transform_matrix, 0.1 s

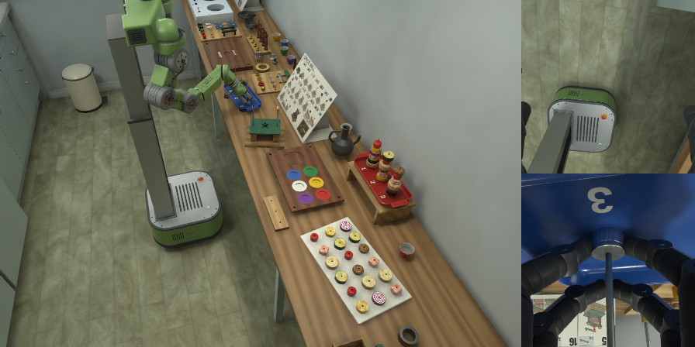R 476 36 883, 57 4 -82, -5 100 1, 19, tips 18 -17 146, 18 18 146, -18 7 142, -18 -7 142. L 95 750 1008, 0 0 -100, 100 10 0, 126, tips 18 74 147, 18 -74 147, -18 -74 147, -18 74 147. Base. Camera 4 -1731 2141, 20 67 -71, 96 -29 0
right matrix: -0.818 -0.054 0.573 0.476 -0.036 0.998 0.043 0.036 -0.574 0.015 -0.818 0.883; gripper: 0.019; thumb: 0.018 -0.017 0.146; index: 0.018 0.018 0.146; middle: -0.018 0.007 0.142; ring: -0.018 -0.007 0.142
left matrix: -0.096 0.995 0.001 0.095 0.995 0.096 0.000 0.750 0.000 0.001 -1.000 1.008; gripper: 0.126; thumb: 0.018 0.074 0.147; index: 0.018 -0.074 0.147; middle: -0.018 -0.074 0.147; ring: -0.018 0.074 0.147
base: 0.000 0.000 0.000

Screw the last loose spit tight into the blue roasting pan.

right gripper: 0.003; thumb: 0.018 0.001 0.139; index: 0.018 -0.008 0.135; middle: -0.018 -0.007 0.136; ring: -0.018 0.007 0.136
left matrix: -0.096 0.995 0.000 0.095 0.995 0.096 0.001 0.750 0.001 0.000 -1.000 1.008
